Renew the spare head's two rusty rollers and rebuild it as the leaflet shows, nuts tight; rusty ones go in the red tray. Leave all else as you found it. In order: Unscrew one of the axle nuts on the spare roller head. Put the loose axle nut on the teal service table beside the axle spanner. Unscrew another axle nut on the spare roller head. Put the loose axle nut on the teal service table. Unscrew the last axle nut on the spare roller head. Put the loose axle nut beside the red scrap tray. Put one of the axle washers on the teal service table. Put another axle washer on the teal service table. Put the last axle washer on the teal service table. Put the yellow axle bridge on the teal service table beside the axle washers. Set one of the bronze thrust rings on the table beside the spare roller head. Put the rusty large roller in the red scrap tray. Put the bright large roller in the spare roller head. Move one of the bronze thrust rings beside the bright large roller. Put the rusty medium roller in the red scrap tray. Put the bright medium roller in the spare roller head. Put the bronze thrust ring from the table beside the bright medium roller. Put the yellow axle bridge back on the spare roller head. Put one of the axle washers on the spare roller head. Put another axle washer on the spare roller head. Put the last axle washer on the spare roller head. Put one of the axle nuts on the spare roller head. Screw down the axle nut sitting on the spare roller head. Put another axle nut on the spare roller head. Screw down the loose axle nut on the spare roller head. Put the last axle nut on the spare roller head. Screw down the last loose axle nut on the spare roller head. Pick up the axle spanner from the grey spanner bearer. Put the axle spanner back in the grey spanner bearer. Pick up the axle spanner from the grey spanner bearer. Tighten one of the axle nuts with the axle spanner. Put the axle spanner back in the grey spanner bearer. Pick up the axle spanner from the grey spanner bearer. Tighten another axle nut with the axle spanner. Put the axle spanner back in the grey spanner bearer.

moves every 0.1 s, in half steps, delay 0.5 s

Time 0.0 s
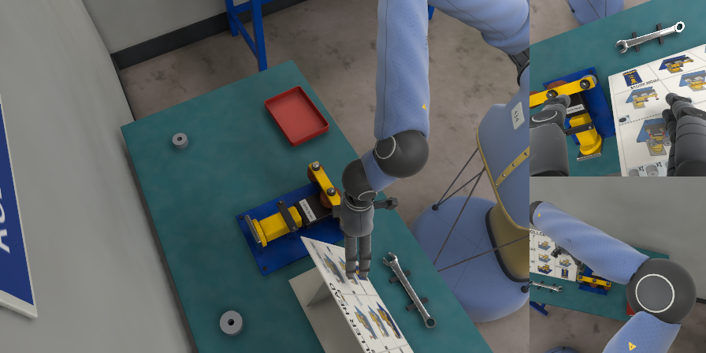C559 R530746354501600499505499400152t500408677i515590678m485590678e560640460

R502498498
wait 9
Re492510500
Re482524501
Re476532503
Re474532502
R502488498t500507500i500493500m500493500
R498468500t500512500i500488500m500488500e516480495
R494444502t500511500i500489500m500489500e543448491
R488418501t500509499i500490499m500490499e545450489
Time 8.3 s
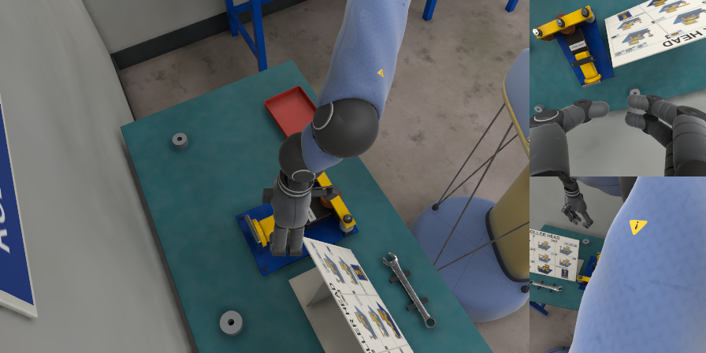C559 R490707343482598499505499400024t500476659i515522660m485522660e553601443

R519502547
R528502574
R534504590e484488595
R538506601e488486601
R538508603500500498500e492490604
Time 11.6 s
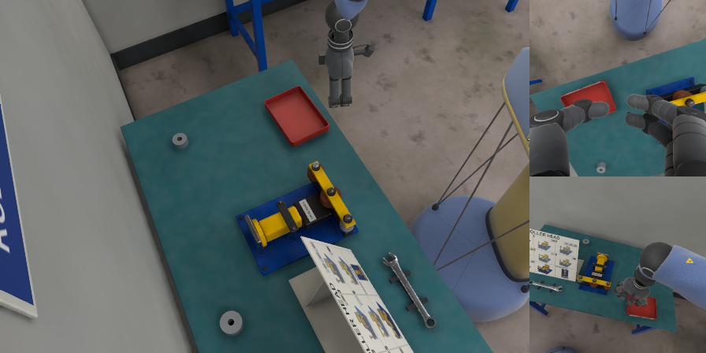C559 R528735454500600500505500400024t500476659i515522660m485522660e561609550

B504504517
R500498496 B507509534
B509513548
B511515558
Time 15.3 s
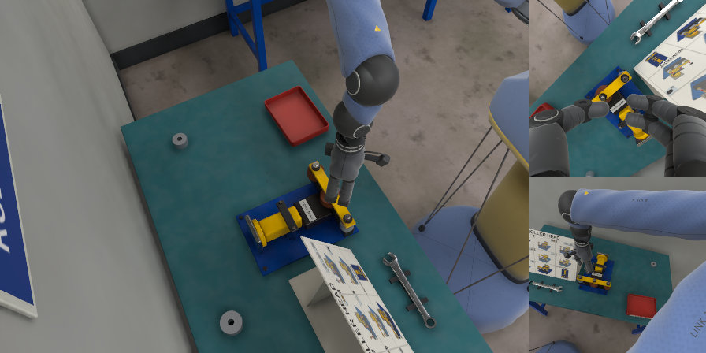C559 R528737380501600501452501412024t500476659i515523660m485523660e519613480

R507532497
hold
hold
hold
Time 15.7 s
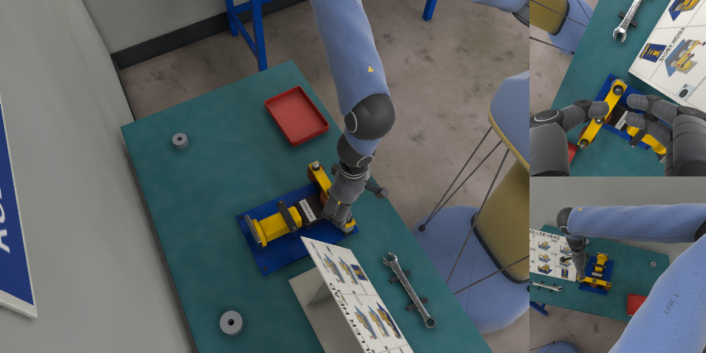C559 R530755376501600501438502422024t500476659i515523660m485523660e513625472

R502498498
hold
R501500496
hold
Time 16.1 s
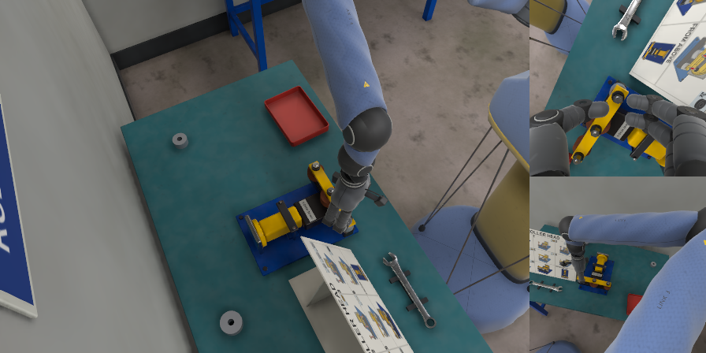C559 R530760375501600501438501421024t500476659i515523660m485523660e512628471

R503498496
hold
hold
R506508499t500501500
R511520498500502502500t500504498i500498499m500498499
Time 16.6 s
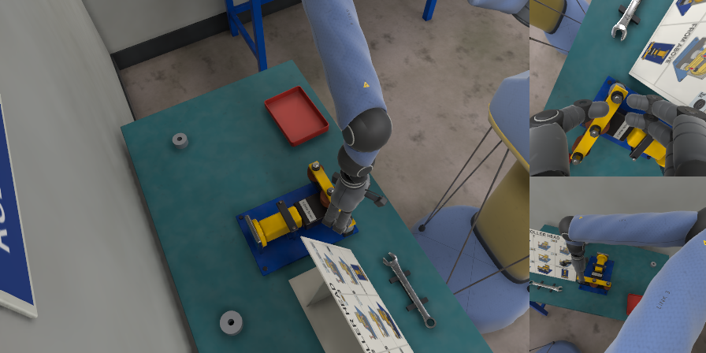C559 R530760375501600501438501421024t500476659i515523660m485523660e512628470

R509524497t500502499i500499500m500499500
R504520499t500503498i500498499m500498499
R502510498500498500500t500503501i500496501m500496501e498506502
R502502498500496500500
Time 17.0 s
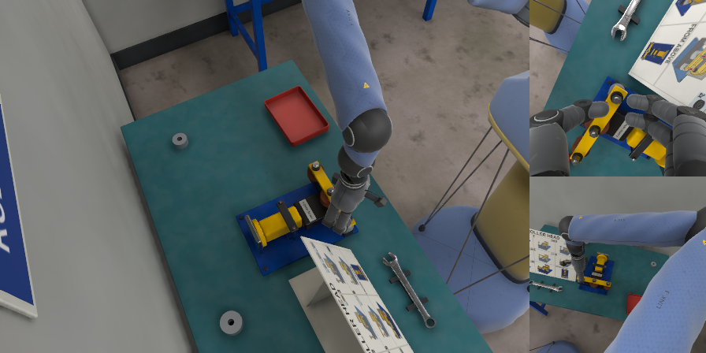C559 R530761375501600501438501421024t500476659i515523660m485523660e512629470

R504496499500496500500t500503502i500496501m500496501
R504496499500496500500t500503501i500495500m500495500
R502498498500496500500t500503500i500495500m500495500
R502498498500496500500t500504500i500495500m500495500
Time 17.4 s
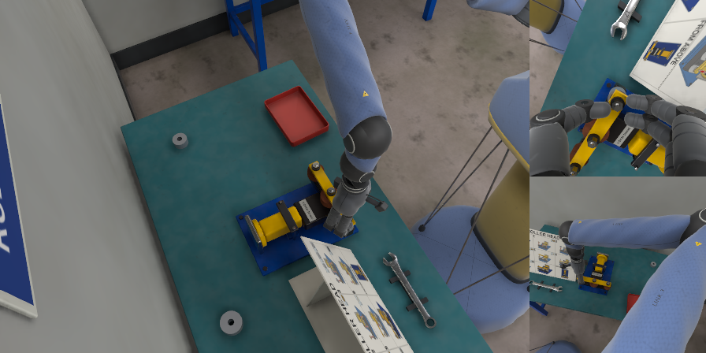C559 R531766375500600500438500421019t500479657i515521659m485521659e511632469

R502498498500496500500t500504500i500495500m500495500
R502498498500488500500t500499500i500495500m500495500
R502498498500456500500t500498499i500495500m500495500
R500498498500424502500t500502498i500499499m500499499e502488498
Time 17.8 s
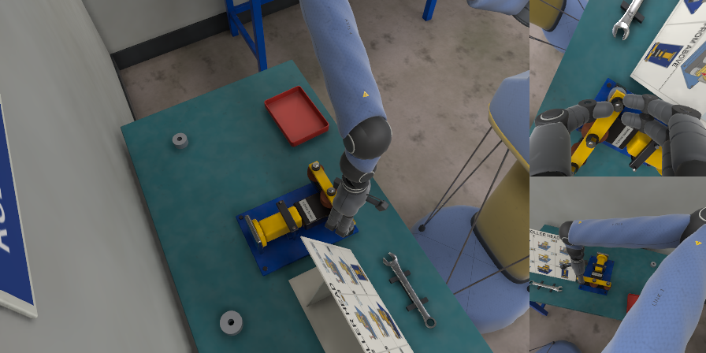C559 R531766375500600500441501420010t500483659i515515660m485515660e511631469

R500498498500408502500t500506497i500498498m500498498e505480495
R502496500500404500500t500510496i500496497m500497497
R500496498500404500500i500494497m500496498e507482497
R500496498500406500500t500509495i500493496
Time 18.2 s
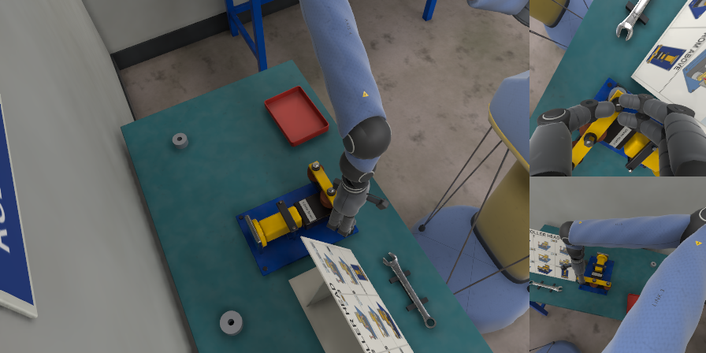C559 R531766375500600500455501411004t500483659i515510660m485510660e511631468

R501496496500406500500t500509495e505484495
R501496494500406500500t500508496i500493497m500498500e506482491
R501496494500406500500i500494497e508478491
R503496494500404500500
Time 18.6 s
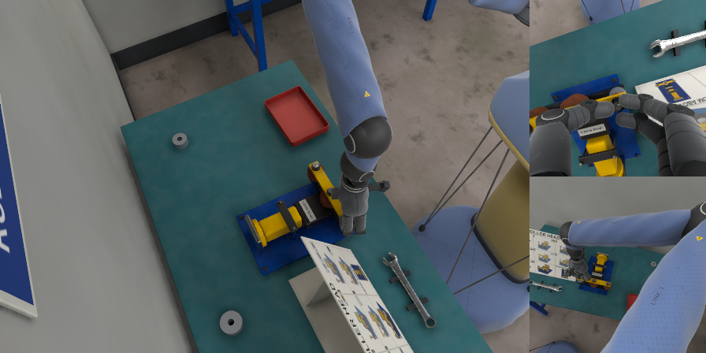C559 R531766375500600500525500403002t500484659i515511660m485507658e512626467

R503496494500404500500e508482491
R503496494500406500500
R505496495500406500500e506484491
R505498495500404500500e508478489
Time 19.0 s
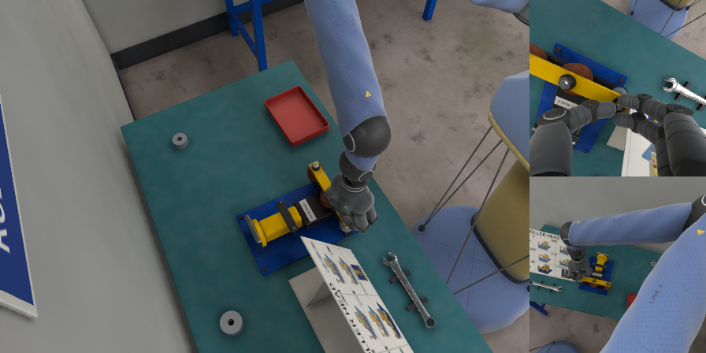C559 R531766375500600500583500444000t500486659i515510660m485504657e514621465

R505498497500404500500
R507498497500406500500e508482489
R507496497500406500500t500508495i500494497m500499499
R508496501500404500500t500508496i500497499e510480490
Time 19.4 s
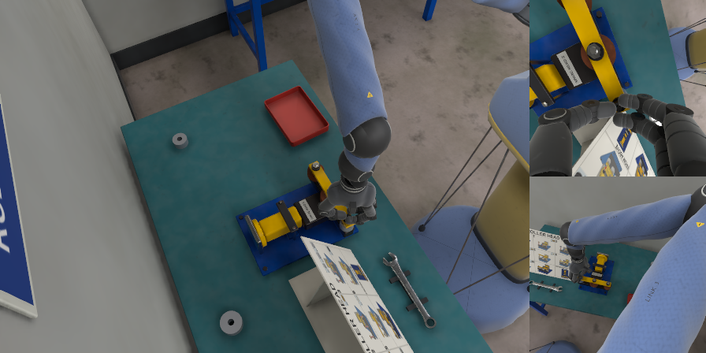C559 R530765375500600500599500514000t500486659i515510660m485504657e516617462

R508496503500404500500i500498500m500498500e510480490
R508496503500406500500e510480490
R505498505500406500500t500508496i500498500m500498500e510482490
R505498505500410500500t500508495
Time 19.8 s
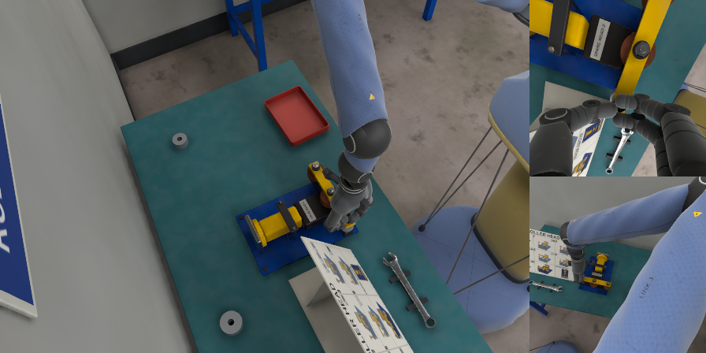C559 R530765374500600500564500577000t500488658i515504657m485504657e518612459

R503498507500446500500i500498499m500498499
Ri500498499
Rt500509495
R502498500500500500500
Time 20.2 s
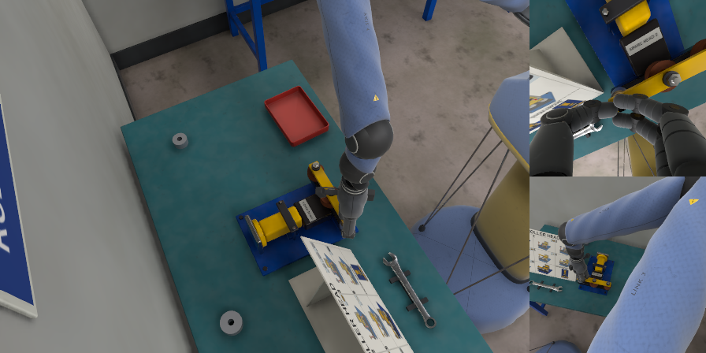C559 R531765373500600500496500600000t500489659i515503658m485503658e521607455

hold
Ri500498499
Rm500498499
hold
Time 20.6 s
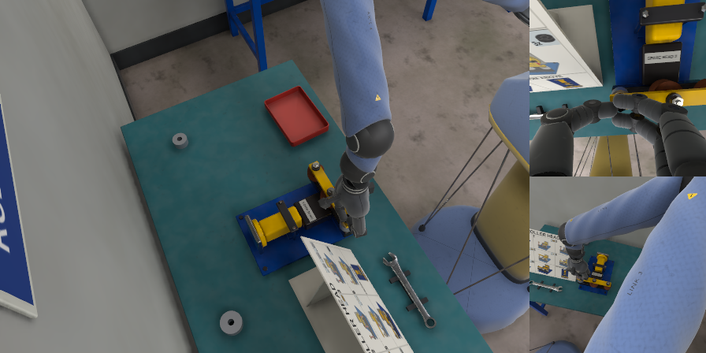C559 R531765373500600499472501596000t500488659i515502658m485502658e521606455

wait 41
R502492502t500507496i500499500m500499500e496508511
R502486502t500499497i500507501m500507501e493512519
R502482502t500490500i500514502m500514502e492512523
R502482498500508500500t500485502i500518502m500518502e490516521
R502488498500542500500t500488502i500515502m500515502
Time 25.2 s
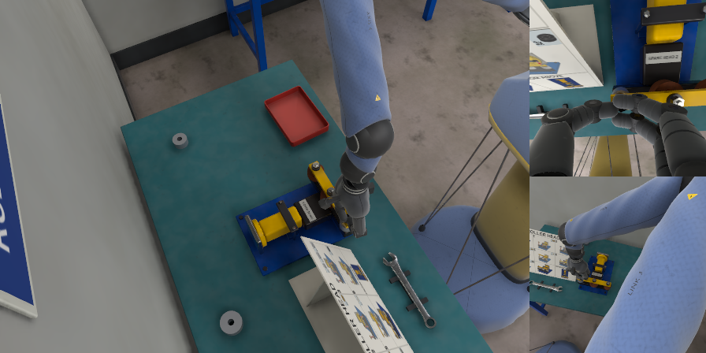C559 R531765373500600499472501596000t500489659i515502658m485502658e521606455

R502494498502576500500t500494500
R502498500502592500500t500498499i500504500
R502498498500596500500e489524514
R502496500500594500500
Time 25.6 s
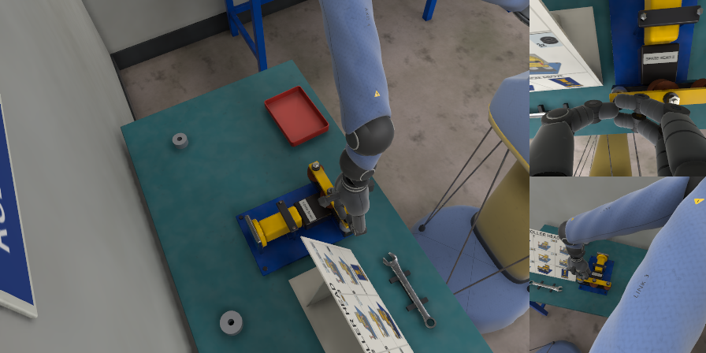C559 R531763373500600499473501596003t500485658i515510659m485511659e520608459

R504496501502594500500
R502496500502596500500e490522510
R502496500500596500500
R502496500500594500500e492522513
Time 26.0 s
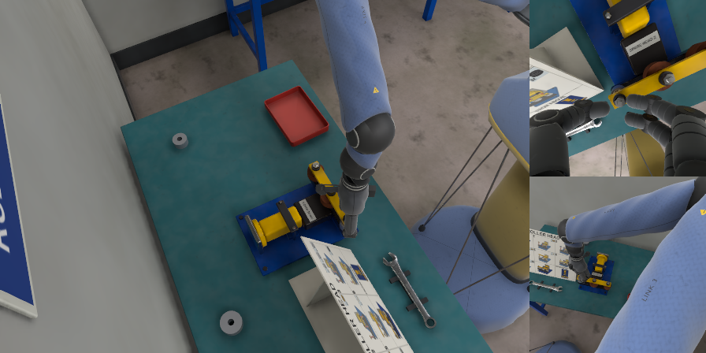C559 R531762374500600499530501595023t500476659i515522660m485522660e518613462

R502498500502594500500
R502496498502594500500e490524508
R502496498500594500500e492522513
R502496500500594500500
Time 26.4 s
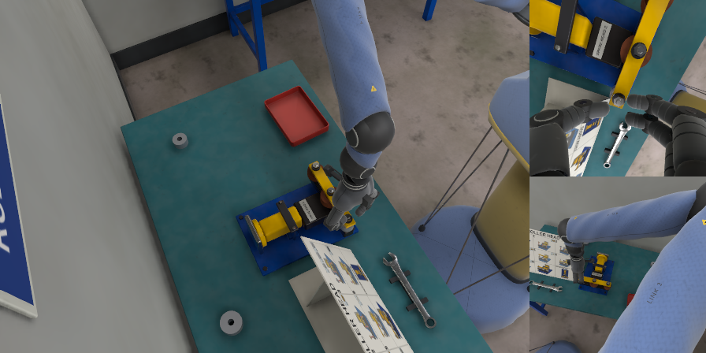C559 R531761374500600500586500551024t500476658i515522660m485522660e516617465

R502496500500596500500e493522515
R500496500500596500500
R502496500500594500500e494522511
R502496500500594500500
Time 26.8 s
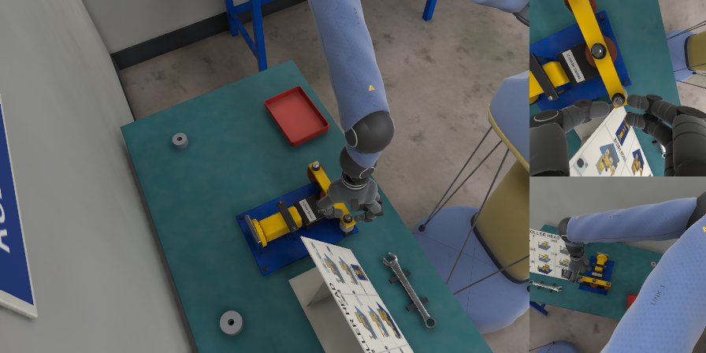C559 R531761374500600500598500480024t500476658i515522660m485522660e514621467

R502496500500594500500e494520511
R500496500500594500500
R502496498500596500500
R502498500500596500500e494522509
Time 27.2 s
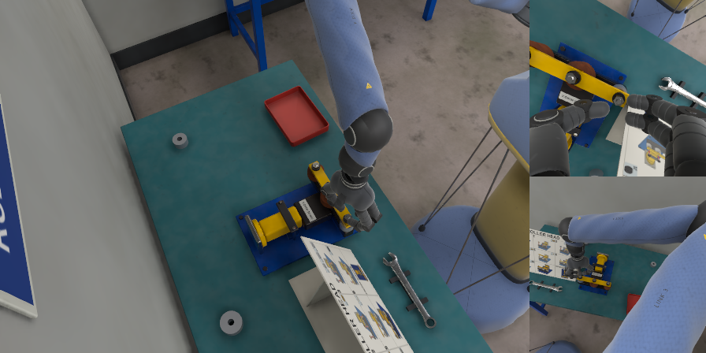C559 R530760375500600500559500420024t500476658i515522660m485522660e513625470

R502496500500588500500
R502496498500554500500
R504498499
hold
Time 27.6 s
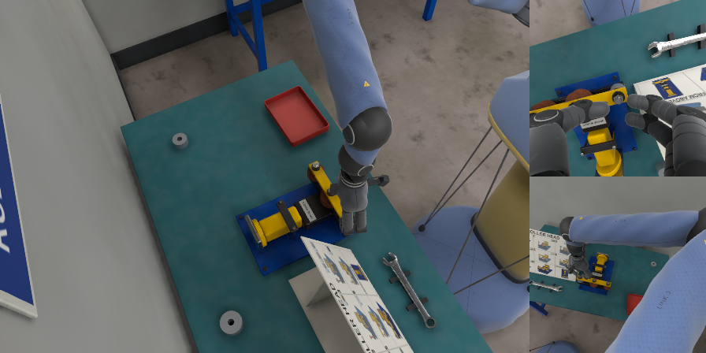C559 R530760375500600500491500400024t500476658i515522660m485522660e511630472

hold
hold
hold
R502496500
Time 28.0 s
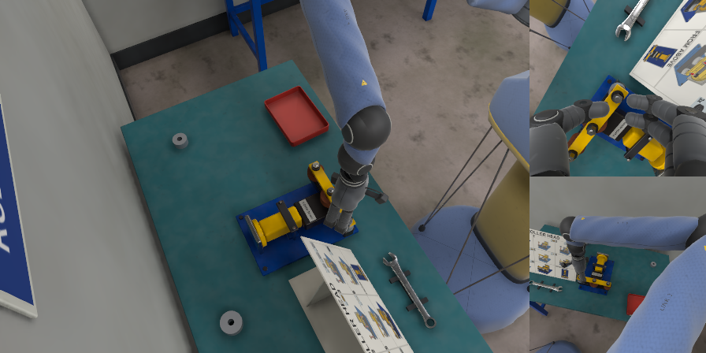C559 R530760375500600499442500418024t500476658i515522660m485522660e511632473

hold
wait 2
R509510497502540500500t500502500i500498500m500498500e497512495
R513522496502572500500e492528490
R511528496500552500500e491532494
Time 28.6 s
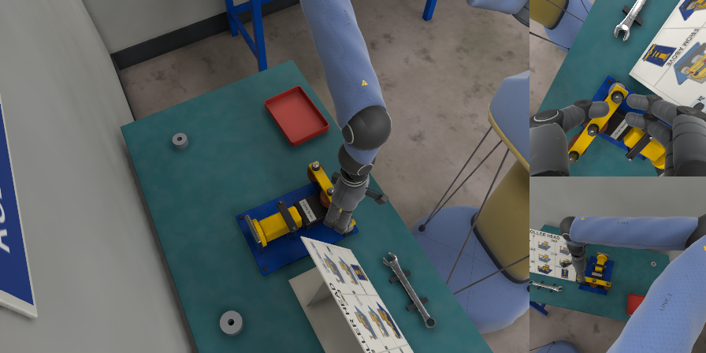C559 R530760375500600499443500418024t500476658i515522660m485522660e511632473

R505524497500520500500t500504500i500496500m500496500
R504514499500502500500t500504500i500495500m500495500
Rt500504500i500495500m500495500
R502496498500496502500t500503500i500495500m500495500
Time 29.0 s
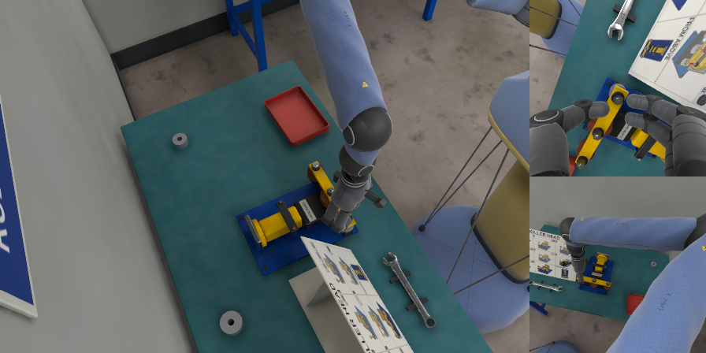C559 R531763375500600500423500437022t500477658i515521660m485521660e510635472

R502498498500494502500t500503500i500495500m500495500
R502498498500494500500t500503500i500495500m500495500
R502498500500496500500t500504500i500495500m500495500
R502498500500496500500t500499500i500495500m500499500
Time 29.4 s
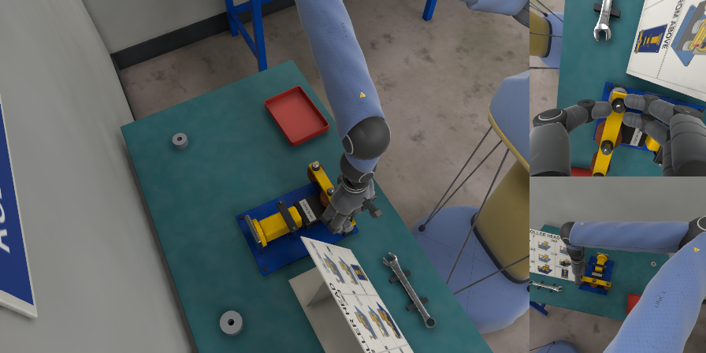C559 R532766375500600500418500443013t500481658i515517660m485517660e509637471

R502498498500490500500t500500499i500500499m500499499
R502498498500458500500t500502498i500499499m500497498
R502498500500424500500t500505497i500498498m500495497e504486501
R502496500500408500500i500497498
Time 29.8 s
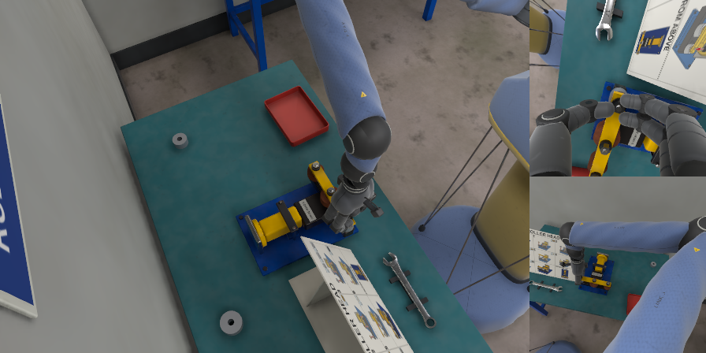C559 R532766375500600500420500440005t500484659i515511660m485512661e509637471

R502496500500406500500t500505498i500495498e504486499
R502498500500406500500t500506498i500494497
R502498500500406502500t500506497m500495497e505484497
R500498500500406502500t500507497i500493496m500494497
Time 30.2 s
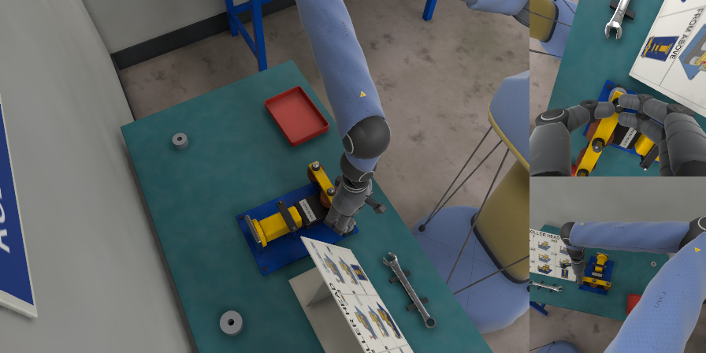C559 R531766375500600500443500418004t500485658i515511660m485511660e510635471

R500498500500406500500e507482495
R500498500502406500500
R500498498500406500500
R502498498500408500500e505484495
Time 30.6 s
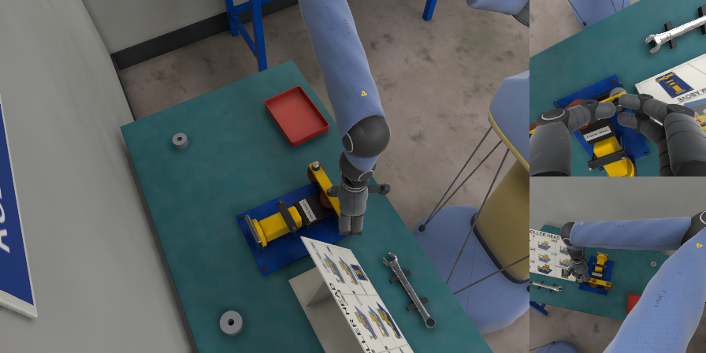C559 R531766375500600500512500401003t500485658i515511660m485511660e511631470

R502498498500408502500
R502498498500406502500e506482491
R502498498500406500500
R502498498500406500500e506484489
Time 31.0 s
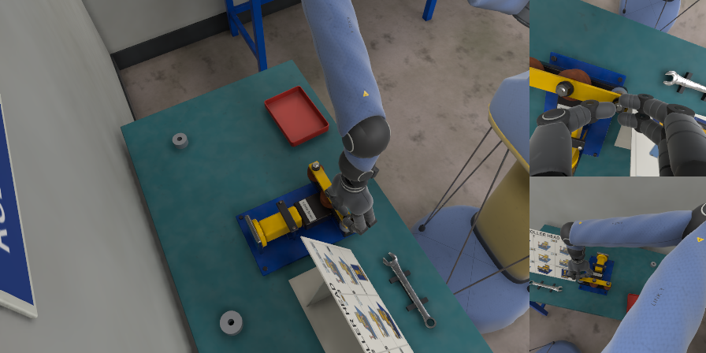C559 R531766375500600500575499434003t500485658i515511660m485511660e512627468

R502498498500406500500
R502498498500406500500e508482487
R502498498500406500500
R504498499500406502500e508482487
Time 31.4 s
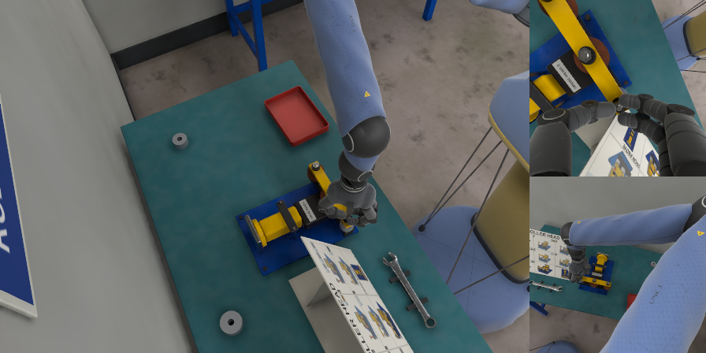C559 R530766375500600500600500499003t500485658i515511660m485511660e513623466

R504498499500406502500
R504498499500406500500e508482487
R504498501500408500500
R504498501500408500500e508482487
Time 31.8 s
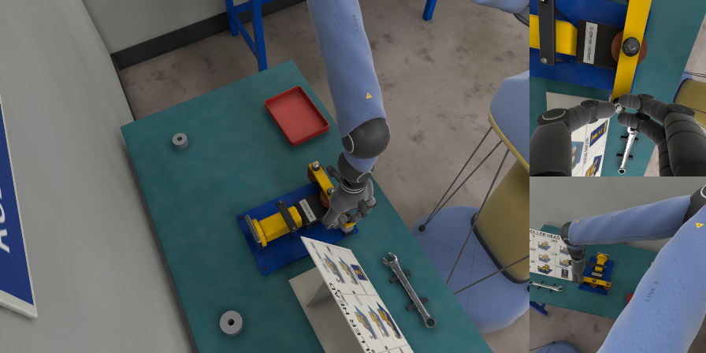C559 R531766374501600500575499566003t500485658i515511660m485511660e515618463

R504498501500406500500
R504498501500406500500e509480485
R504498501500406500500
R504498501500406500500t500506497i500492495e511482486
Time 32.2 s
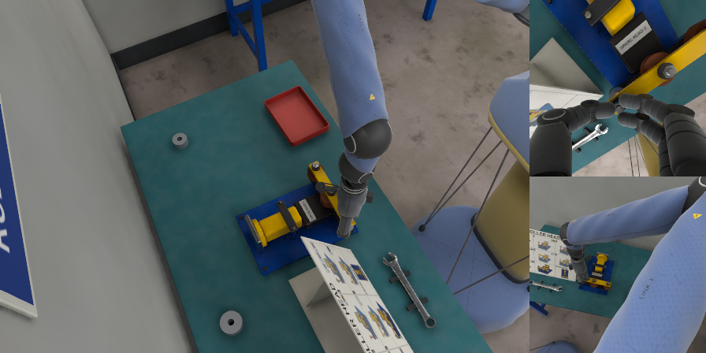C559 R531766374500600500513500599003t500485658i515511660m485511660e518613459

R504498503500406500500
R504498503500406500500e511482486
R504498503500406500500
R504498503500406500500e510482488
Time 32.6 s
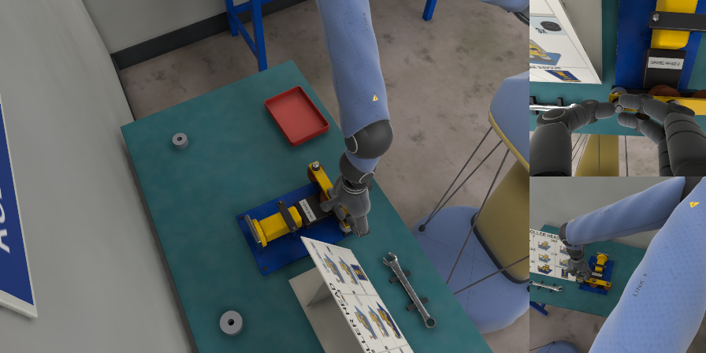C559 R531766374500600500444500583003t500485658i515511660m485511660e520608456

R504498503500414500500t500505498i500494496m500496498
R504498503500446500500t500502500i500498499m500499500
R504498503500478500500t500499500i500501500m500501500e492514513
R504498501500494500500t500497500i500502500m500502500e484524522
